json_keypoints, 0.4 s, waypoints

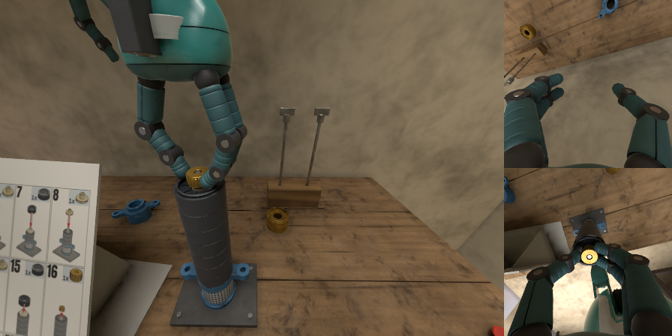R 363 62 264, 0 1 -100, -24 -97 -1, 19, tips 0 -18 146, 12 17 147, -12 18 147. L 578 233 393, 35 -16 -92, 38 93 -2, 73, tips 0 46 145, 12 -44 146, -12 -45 147. Base. Head 0 29. Camera 199 0 353, 88 0 -48, 0 -100 0
{"right": {"points": [363.5, 60.5, 383.5, 367.6, 80.8, 263.7, 358.4, 42.9, 263.3], "thumb": [0.0, -18.4, 145.6], "index": [11.5, 17.1, 146.5], "middle": [-11.5, 18.3, 147.2]}, "left": {"points": [535.9, 251.7, 503.8, 595.5, 275.7, 392.3, 560.2, 189.7, 393.7], "thumb": [0.0, 45.5, 145.4], "index": [11.5, -44.0, 146.5], "middle": [-11.5, -44.9, 146.6]}, "base": [0.0, 0.0, 0.000], "head": [-0.001, 0.504]}

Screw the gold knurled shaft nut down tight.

{"right": {"points": [363.9, 60.3, 382.8, 370.7, 68.9, 262.8, 356.6, 54.7, 262.7], "thumb": [0.0, -0.5, 138.1], "index": [11.5, 3.6, 142.0], "middle": [-11.5, 2.7, 141.1]}, "left": {"points": [536.0, 251.9, 503.4, 595.6, 275.9, 391.9, 560.2, 189.7, 393.4], "thumb": [0.0, 45.7, 145.1], "index": [11.5, -44.1, 146.4], "middle": [-11.5, -44.6, 146.6]}}
